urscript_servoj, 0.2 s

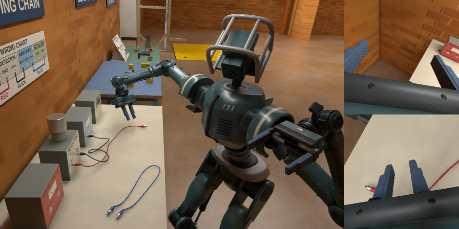R joints 58 104 -74 89 -49 92 -119, 261 -504 106, -10 60 -80, 99 17 0, 27. L joints -8 62 79 142 -93 87 21, 315 393 404, 97 -6 -24, -8 -100 -5, 110. Torso joints 378. Base. Camera 817 704 755, -51 -75 -43, -84 55 5
servoj([1.0128, 1.8139, -1.2928, 1.5545, -0.8513, 1.6029, -2.0685]) # right
rq_move(192) # right
servoj([-0.1473, 1.0799, 1.3785, 2.4806, -1.6239, 1.5188, 0.3592]) # left
rq_move(0) # left
set_torso([0.378])
set_base([0.000, 0.000, 0.0000])

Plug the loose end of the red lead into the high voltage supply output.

servoj([0.9993, 1.7827, -1.2850, 1.4982, -0.9168, 1.6897, -2.2219]) # right
set_base([0.000, 0.000, -0.0001])
